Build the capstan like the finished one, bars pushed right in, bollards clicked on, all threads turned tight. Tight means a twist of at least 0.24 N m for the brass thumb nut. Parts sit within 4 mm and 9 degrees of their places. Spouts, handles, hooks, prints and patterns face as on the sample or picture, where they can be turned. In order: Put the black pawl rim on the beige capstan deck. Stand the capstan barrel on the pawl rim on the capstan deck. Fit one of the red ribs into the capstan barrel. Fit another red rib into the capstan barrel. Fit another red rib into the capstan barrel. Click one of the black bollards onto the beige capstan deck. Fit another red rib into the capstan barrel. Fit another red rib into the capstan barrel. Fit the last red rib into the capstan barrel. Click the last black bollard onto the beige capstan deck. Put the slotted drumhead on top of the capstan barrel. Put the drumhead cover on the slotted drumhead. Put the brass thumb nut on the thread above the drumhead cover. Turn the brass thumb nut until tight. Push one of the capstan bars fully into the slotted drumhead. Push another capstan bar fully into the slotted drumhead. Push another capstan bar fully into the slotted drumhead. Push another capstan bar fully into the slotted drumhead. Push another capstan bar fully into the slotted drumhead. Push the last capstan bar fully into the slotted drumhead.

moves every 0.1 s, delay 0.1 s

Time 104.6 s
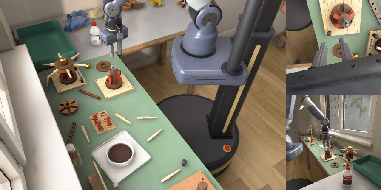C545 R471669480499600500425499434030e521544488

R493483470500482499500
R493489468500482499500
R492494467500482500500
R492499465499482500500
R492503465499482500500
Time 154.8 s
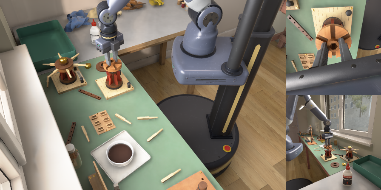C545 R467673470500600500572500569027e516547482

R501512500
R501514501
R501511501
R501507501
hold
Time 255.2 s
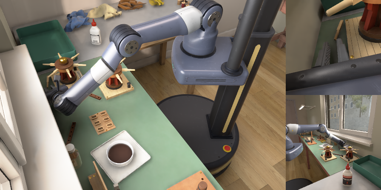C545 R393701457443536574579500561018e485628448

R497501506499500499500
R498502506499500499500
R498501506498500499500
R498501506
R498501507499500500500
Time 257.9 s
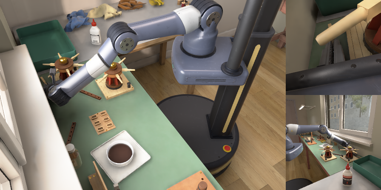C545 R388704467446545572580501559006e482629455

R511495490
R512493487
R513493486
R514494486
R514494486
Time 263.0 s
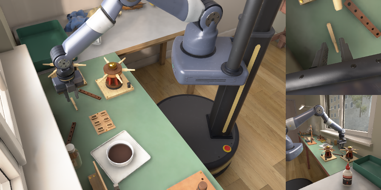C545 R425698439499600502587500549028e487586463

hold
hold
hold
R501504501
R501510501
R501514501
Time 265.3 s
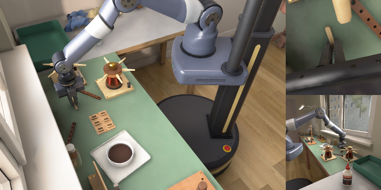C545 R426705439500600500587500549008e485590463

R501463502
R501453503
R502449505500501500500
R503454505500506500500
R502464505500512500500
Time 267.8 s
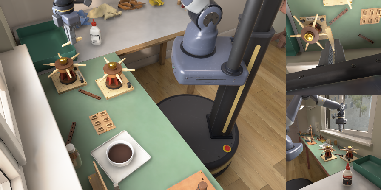C545 R434638458500600500564500423008e511551479

R509514515500519500500
R508518512500519500500
R507521510500519500500
R507521508500519500500
R506521507500519500500
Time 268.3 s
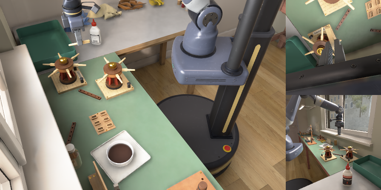C545 R438647466500600500530500405008e511550482

R505522506500519501500
R505527505500517501500
R506533505499514500500
R507542505499508500500
R508549504
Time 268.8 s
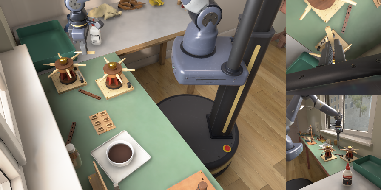C545 R441663469500600499499499400008e506554483

R507547502
R505537501
R508523501
R510508501
R508500500
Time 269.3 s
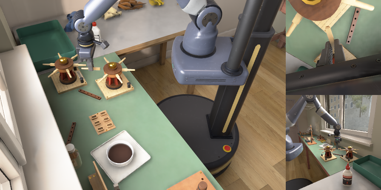C545 R445682470500600499498499400008e500560481

hold
hold
hold
R503499501
R505499500
R507499500
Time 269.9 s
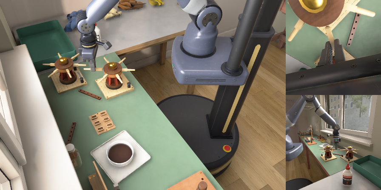C545 R446682470500600499499499400008e501560481

R507499500
hold
hold
hold
R505500501
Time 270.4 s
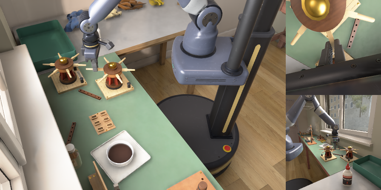C545 R448682470500600499498499400008e502559481

R510500500
R512499500
R511499500
R510499500
R510500501
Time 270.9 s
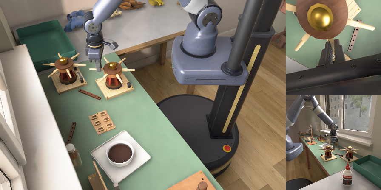C545 R453682469500600499498499400008e504557481

R508499501
R507499501
hold
R506500501
R504500501
R502500501
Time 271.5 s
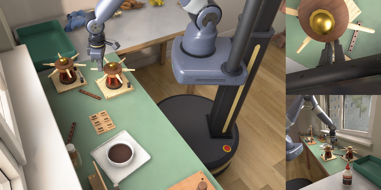C545 R454682470498600499498499400008e505556481

R501500501
hold
hold
R501499501500500499514
hold
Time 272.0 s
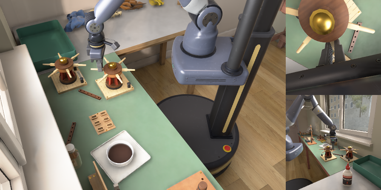C545 R454682470500600499498499400008e504556481

hold
hold
R501497500
R501491500
R500481500
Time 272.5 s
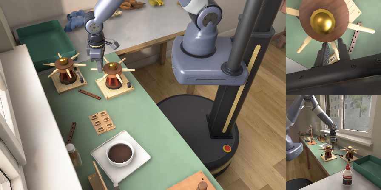C545 R454681470501600499498499400022e505556481

R498470501
R496463501
R493460501
R493468501
R495482501
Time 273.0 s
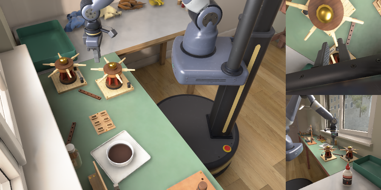C545 R451664470500600499498499400022e513549483

R497492500
hold
hold
hold
hold
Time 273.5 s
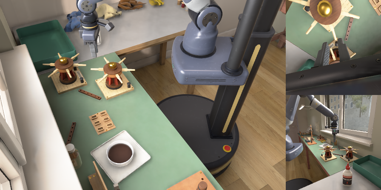C545 R450661469500600499498499400022e514549483

hold
R501500501
hold
R501500501
hold
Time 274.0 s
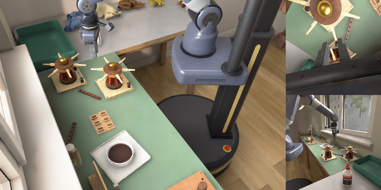C545 R450661470500600499498499400022e514549483

hold
hold
hold
hold
hold
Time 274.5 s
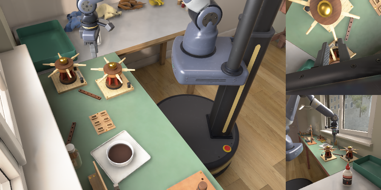C545 R450661470500600499498499400022e514549483

done
